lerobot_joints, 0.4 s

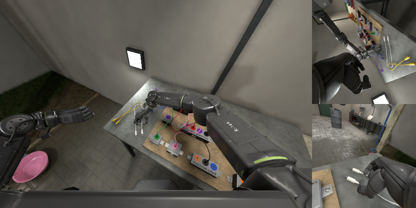R joints 72 1 -107 50 -45 61 121, 449 93 32, -42 -5 -91, -12 99 0, 7, tips 14 25 91, 15 54 91, 5 37 63, -8 34 56, -18 32 50. L joints -26 50 33 124 -73 59 60, 420 320 218, 85 -16 -50, 18 98 -1, 7, tips 14 -26 91, 15 -53 92, 5 -36 62, -8 -34 55, -18 -33 50. Torso joints 821. Base. Head 0 50. Camera 130 2 622, 64 0 -77, 0 -100 0
{"right_j1.pos": 71.6, "right_j2.pos": 0.7, "right_j3.pos": -106.8, "right_j4.pos": 49.6, "right_j5.pos": -44.8, "right_j6.pos": 61.5, "right_j7.pos": 120.7, "right_grip.pos": 9, "right_thumb_x.pos": 14.1, "right_thumb_y.pos": 25.1, "right_thumb_z.pos": 90.6, "right_index_x.pos": 14.7, "right_index_y.pos": 53.7, "right_index_z.pos": 91.3, "right_middle_x.pos": 5.4, "right_middle_y.pos": 36.8, "right_middle_z.pos": 62.5, "right_ring_x.pos": -8.1, "right_ring_y.pos": 33.5, "right_ring_z.pos": 55.7, "right_little_x.pos": -17.7, "right_little_y.pos": 32.3, "right_little_z.pos": 50.2, "left_j1.pos": -26.2, "left_j2.pos": 50.2, "left_j3.pos": 32.7, "left_j4.pos": 123.5, "left_j5.pos": -73.2, "left_j6.pos": 59.4, "left_j7.pos": 60.2, "left_grip.pos": 8, "left_thumb_x.pos": 14.3, "left_thumb_y.pos": -25.7, "left_thumb_z.pos": 90.7, "left_index_x.pos": 14.8, "left_index_y.pos": -53.4, "left_index_z.pos": 91.7, "left_middle_x.pos": 5.4, "left_middle_y.pos": -36.3, "left_middle_z.pos": 62.3, "left_ring_x.pos": -8.2, "left_ring_y.pos": -34.0, "left_ring_z.pos": 55.4, "left_little_x.pos": -18.2, "left_little_y.pos": -32.9, "left_little_z.pos": 50.1, "t1.pos": 820.9, "forward.pos": 0.0, "left.pos": 0.0, "turn_left.pos": 0.0, "pan.pos": 0.1, "tilt.pos": 50.0}

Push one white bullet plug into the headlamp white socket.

{"right_j1.pos": 70.0, "right_j2.pos": -0.4, "right_j3.pos": -106.9, "right_j4.pos": 46.7, "right_j5.pos": -45.1, "right_j6.pos": 61.5, "right_j7.pos": 118.9, "right_grip.pos": 9, "right_thumb_x.pos": 14.1, "right_thumb_y.pos": 25.6, "right_thumb_z.pos": 89.9, "right_index_x.pos": 14.3, "right_index_y.pos": 53.7, "right_index_z.pos": 91.3, "right_middle_x.pos": 4.5, "right_middle_y.pos": 36.8, "right_middle_z.pos": 62.1, "right_ring_x.pos": -9.0, "right_ring_y.pos": 33.6, "right_ring_z.pos": 55.2, "right_little_x.pos": -17.4, "right_little_y.pos": 32.3, "right_little_z.pos": 50.1, "left_j1.pos": -26.2, "left_j2.pos": 50.2, "left_j3.pos": 32.6, "left_j4.pos": 123.5, "left_j5.pos": -73.2, "left_j6.pos": 59.4, "left_j7.pos": 60.2, "left_grip.pos": 8, "left_thumb_x.pos": 14.3, "left_thumb_y.pos": -25.2, "left_thumb_z.pos": 91.0, "left_index_x.pos": 14.5, "left_index_y.pos": -52.9, "left_index_z.pos": 91.8, "left_middle_x.pos": 5.5, "left_middle_y.pos": -36.3, "left_middle_z.pos": 61.6, "left_ring_x.pos": -8.2, "left_ring_y.pos": -34.1, "left_ring_z.pos": 55.5, "left_little_x.pos": -17.7, "left_little_y.pos": -32.9, "left_little_z.pos": 49.5, "t1.pos": 820.9, "forward.pos": 0.0, "left.pos": -0.1, "turn_left.pos": 0.0, "pan.pos": -0.1, "tilt.pos": 50.1}
